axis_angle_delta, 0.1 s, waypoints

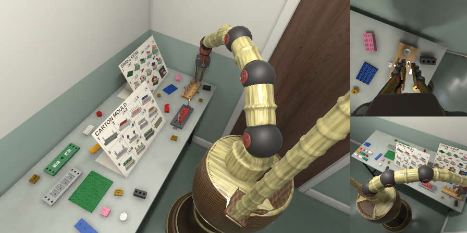R 554 -561 85, 0 0 -100, -85 -52 0, 16. Base. Camera 99 542 993, 31 -58 -75, -81 -58 11

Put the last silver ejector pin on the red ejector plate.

position: -0.1 0.0 -2.1; rotation: 0.62 -0.79 0.01 0.3
base: 0.0 0.0 0.0
